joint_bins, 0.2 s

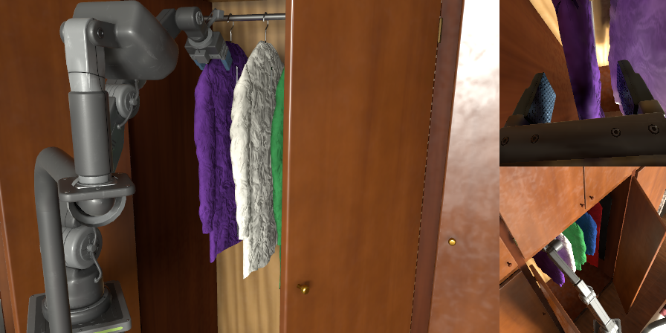R joints -46 28 31 -1 70 1, 439 377 1398, 56 56 -62, 71 -71 0, 73. Camera -9 -923 1417, 38 89 -24, 92 -39 0

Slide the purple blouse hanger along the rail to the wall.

128 130 126 128 126 128 90
